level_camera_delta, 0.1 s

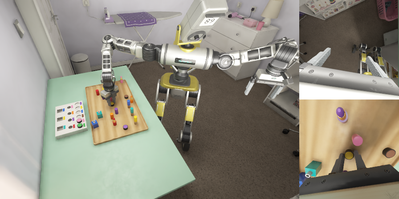R -236 753 795, 0 100 0, 60 0 80, 31. L 550 484 596, 0 100 0, -98 0 19, 110. Base. Camera 781, 2 67 74, 100 -3 0

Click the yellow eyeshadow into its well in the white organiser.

R500500500500500500469 B500500500
